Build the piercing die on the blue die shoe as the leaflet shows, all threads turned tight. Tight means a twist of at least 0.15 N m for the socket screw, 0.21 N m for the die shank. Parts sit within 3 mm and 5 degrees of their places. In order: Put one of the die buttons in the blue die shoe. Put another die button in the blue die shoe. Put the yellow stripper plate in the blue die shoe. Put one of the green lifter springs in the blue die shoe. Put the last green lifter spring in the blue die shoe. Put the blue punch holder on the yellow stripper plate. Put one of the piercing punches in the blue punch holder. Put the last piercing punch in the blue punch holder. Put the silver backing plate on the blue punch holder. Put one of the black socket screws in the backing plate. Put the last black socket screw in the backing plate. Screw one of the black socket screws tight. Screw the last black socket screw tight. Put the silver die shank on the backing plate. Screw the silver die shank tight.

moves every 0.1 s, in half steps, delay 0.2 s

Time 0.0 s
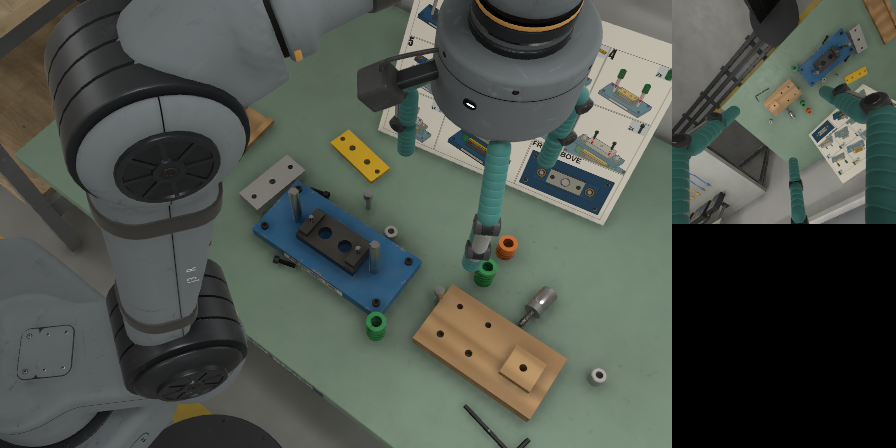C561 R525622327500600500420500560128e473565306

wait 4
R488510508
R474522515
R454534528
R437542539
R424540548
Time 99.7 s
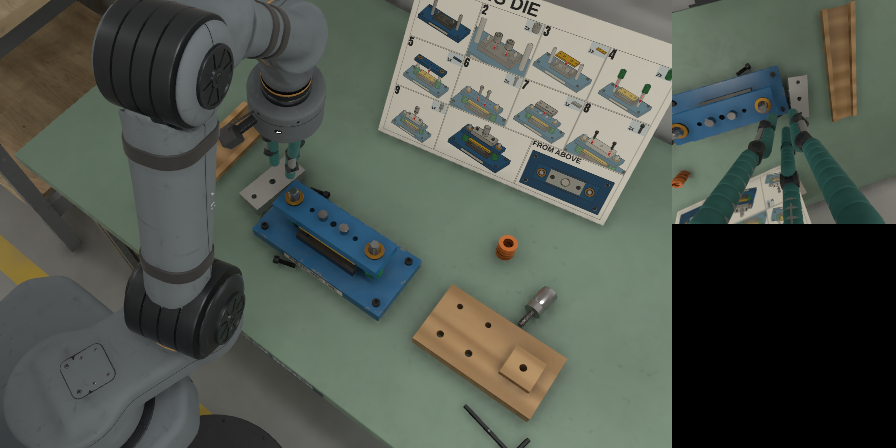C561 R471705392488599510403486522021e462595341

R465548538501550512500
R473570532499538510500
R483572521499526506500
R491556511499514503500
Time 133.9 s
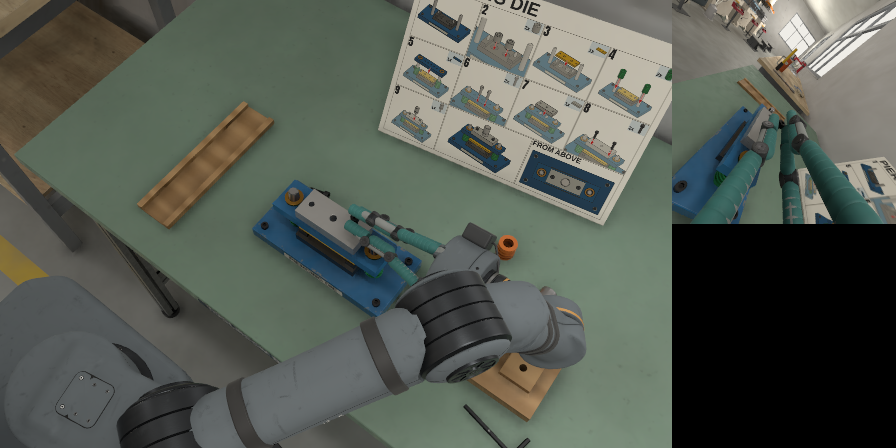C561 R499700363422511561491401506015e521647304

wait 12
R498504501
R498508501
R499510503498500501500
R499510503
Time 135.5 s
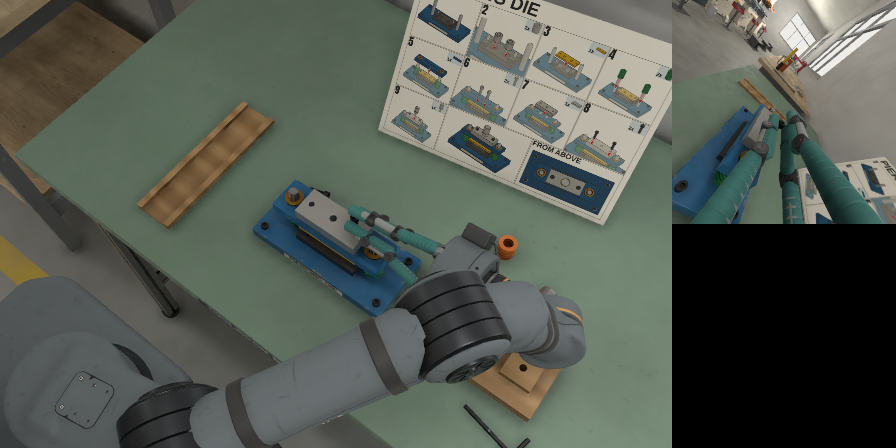C561 R499700363422511561491401507015e521647304

R499510503
R501510502501500502500
R500510500
R500512500
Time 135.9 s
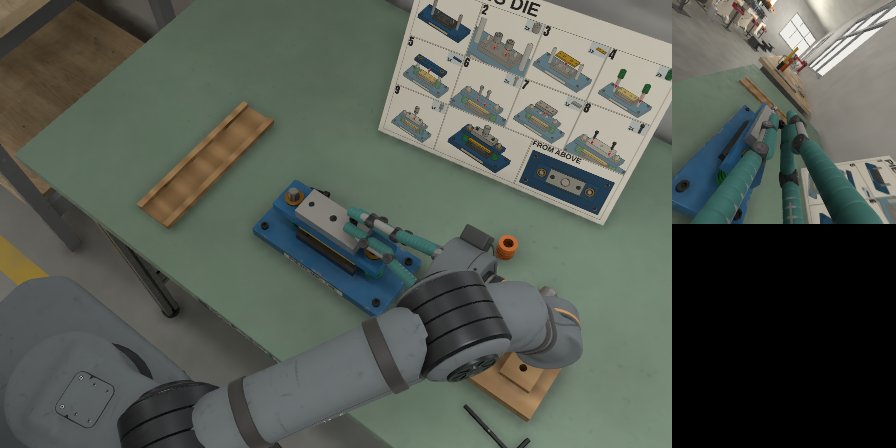C561 R498702364421511561492401507015e522649304

R500512500
R500510500
R500510500
R500510500
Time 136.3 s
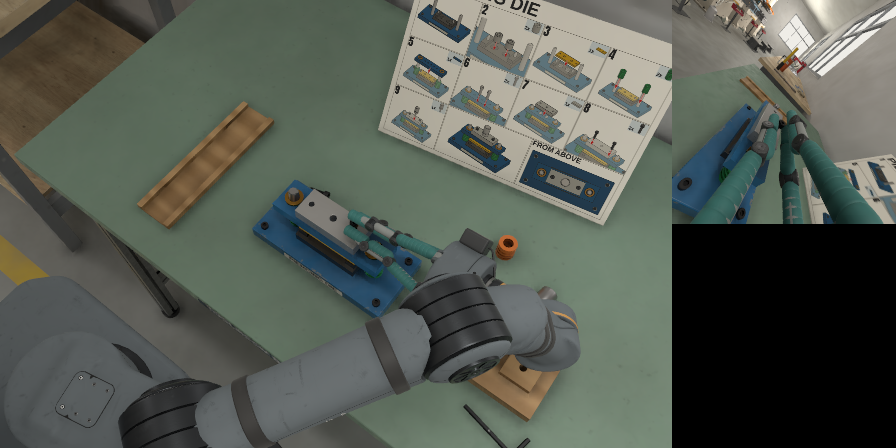C561 R498705364421510561492401507015e522652305

R500512500
R500512500
R500510500
R500510500
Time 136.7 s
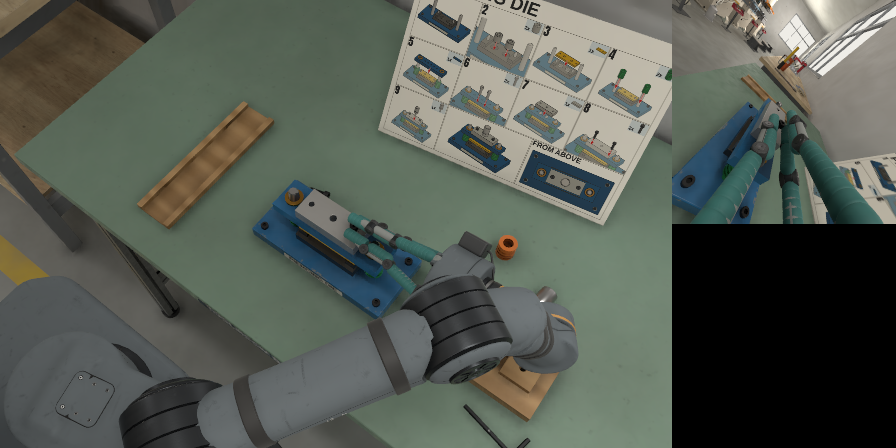C561 R498707364421510561492401507015e523653305

R500508500
hold
hold
hold
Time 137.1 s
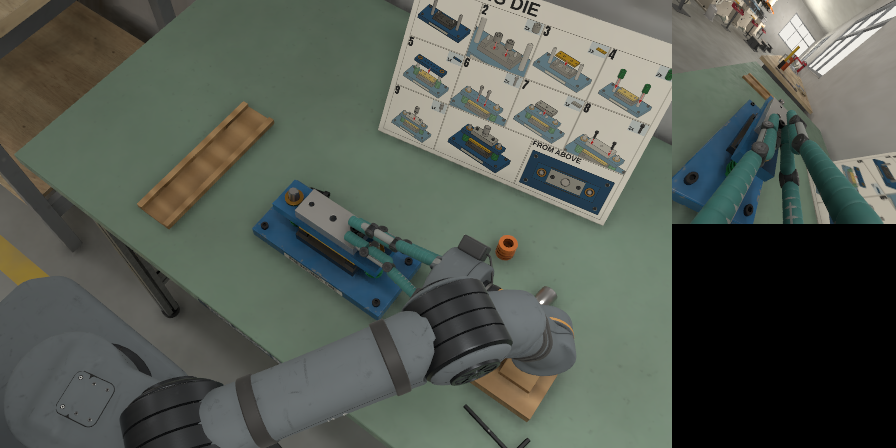C561 R499709364421510561492401507015e523655305

hold
hold
hold
hold
hold
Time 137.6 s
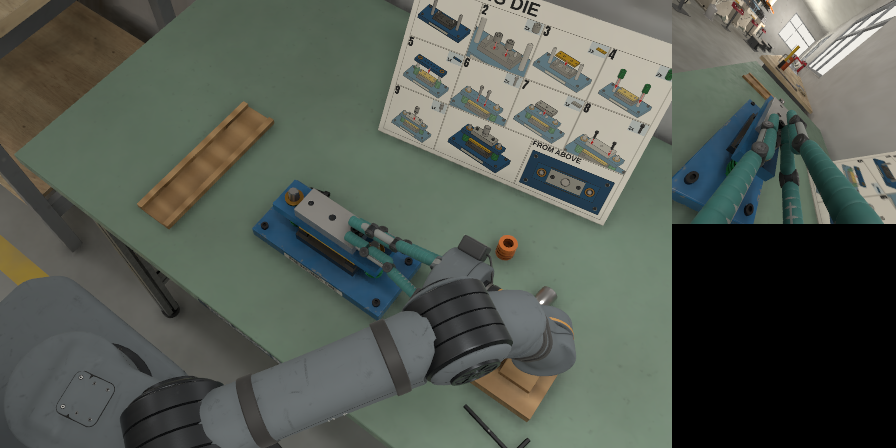C561 R499710364421510561492401507015e523655305

hold
hold
R499500498500500500510
R499500498500500500507
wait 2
R502500499
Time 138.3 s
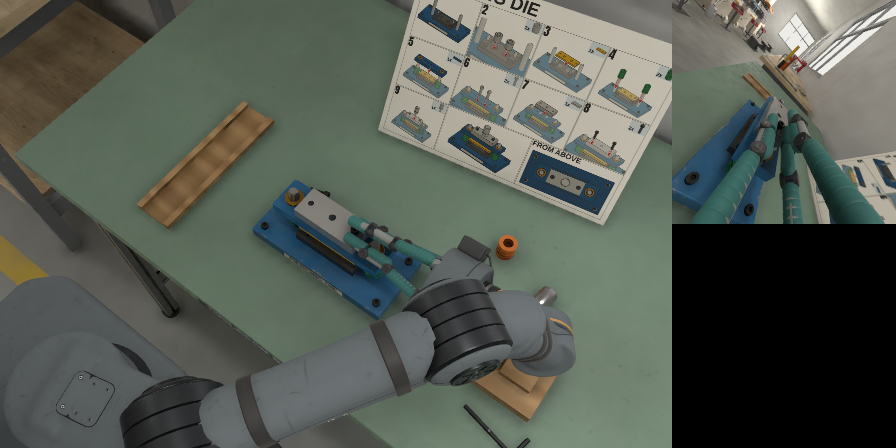C561 R498709364422510561492401507021e523655305

R515496490
R523488484499496496500
R515466497502488484500
R499450520503478472500e481444529
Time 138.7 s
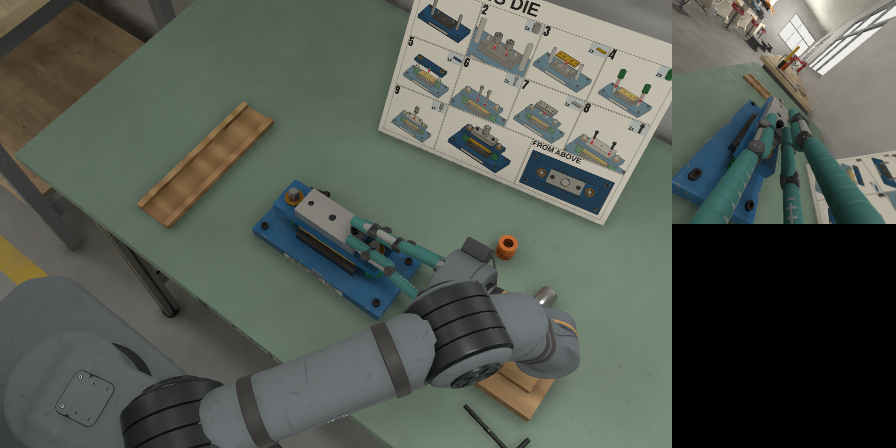C561 R500709362421511561492401507022e524655304

R487458535503470462500e473444547
R486476541503466457500
R487488542504466456500
R487492542504466456500
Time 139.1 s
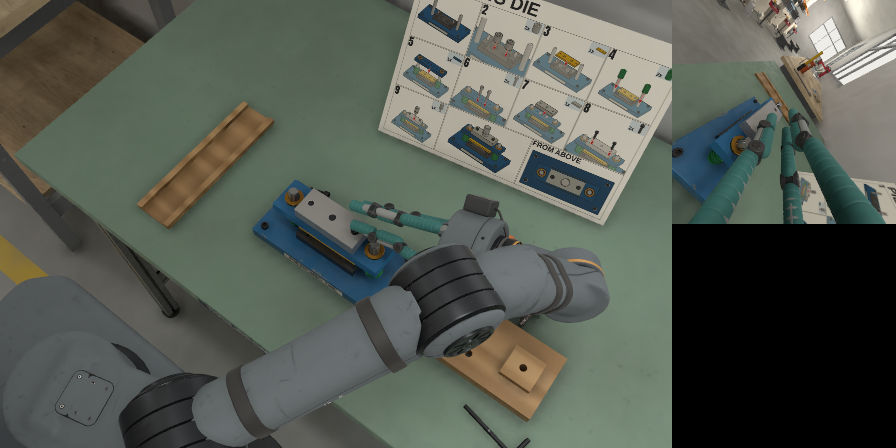C561 R500701366417525549472404503022e520646309

R486496541505466453500
R488498539505466453500
R490500538503466455500
R491504540503464455500
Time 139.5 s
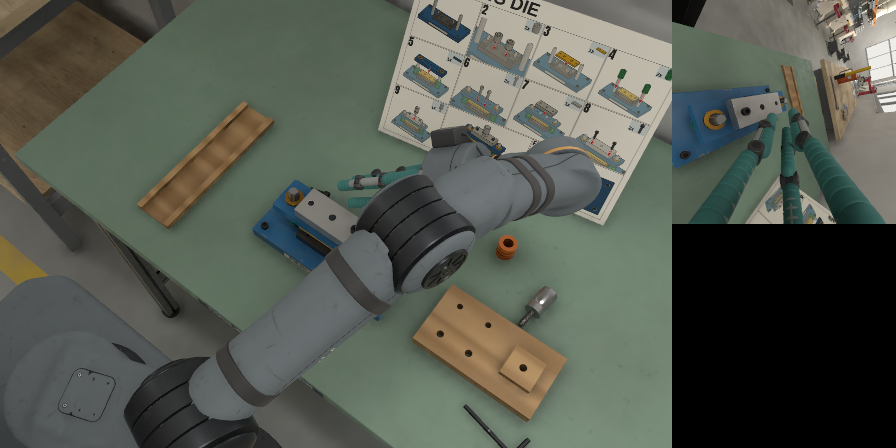C561 R497699376422556526439422486022e513636322

R489506541504464456500
R489508541504466456500
R492512542505466453500
R493514541505466453500
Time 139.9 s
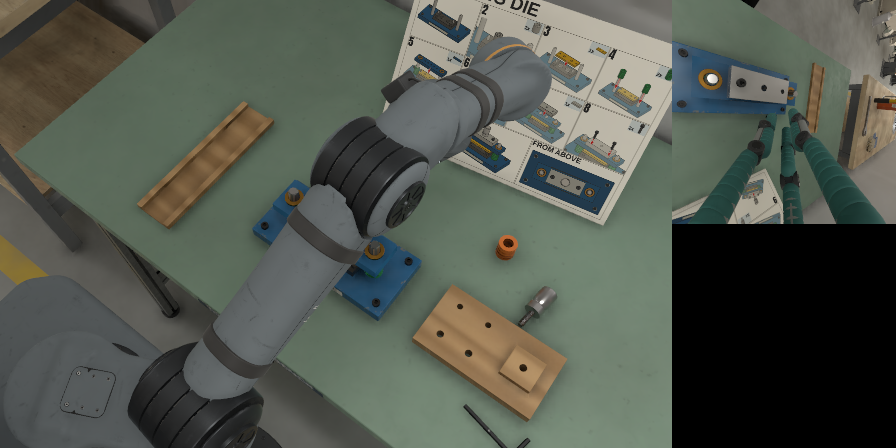C561 R495700384440580509423447464022e503628334

R493520541503466455500e440490528
R493528541503466455500
R495546542505466453500
R493562541505468458500
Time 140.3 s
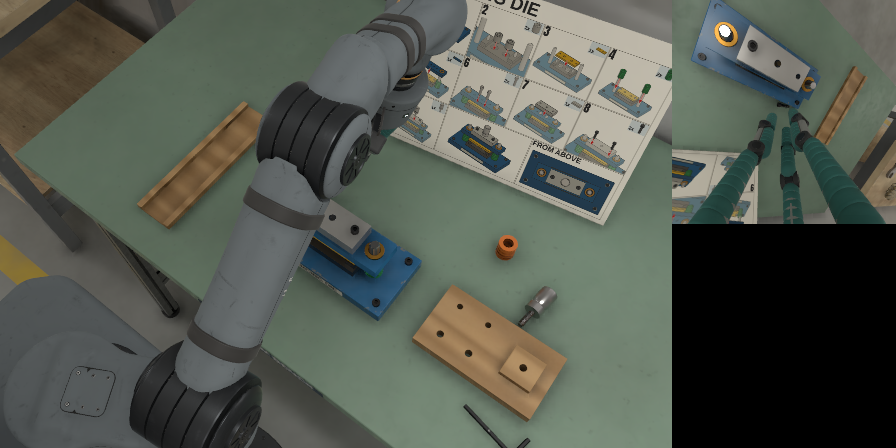C561 R493704393470595500422475442022e490624341

R496578529504478471500
R497584517502488482500
R500568507502494492500
R499544503502496496500
